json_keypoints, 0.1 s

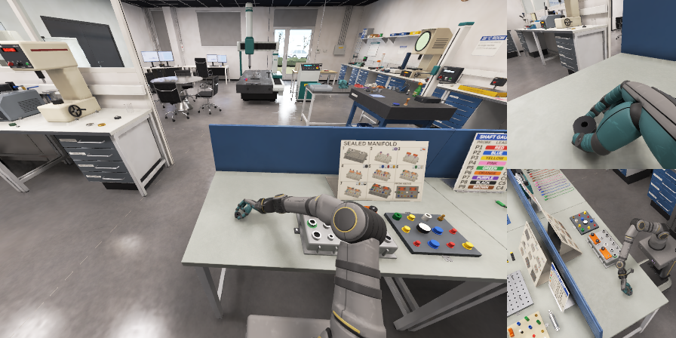R 523 259 21, -33 69 -64, 90 44 0, 14, tips 13 20 104, 13 55 105, 6 38 53. Base. Camera 27 163 639, 81 4 -59, 5 -100 0
{"arm": {"points": [563.6, 176.3, 98.1, 508.3, 251.3, 20.7, 538.7, 266.2, 20.8], "thumb": [12.8, 20.0, 104.3], "index": [12.6, 55.1, 105.1], "middle": [5.7, 37.7, 53.1]}, "base": [0.0, 0.0, 0.000]}

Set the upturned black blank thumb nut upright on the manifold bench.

{"arm": {"points": [563.7, 176.8, 94.0, 514.5, 254.9, 16.6, 532.4, 263.7, 16.6], "thumb": [13.7, 32.4, 101.4], "index": [14.3, 44.2, 102.3], "middle": [5.7, 37.8, 53.1]}, "base": [0.1, 0.0, 0.000]}
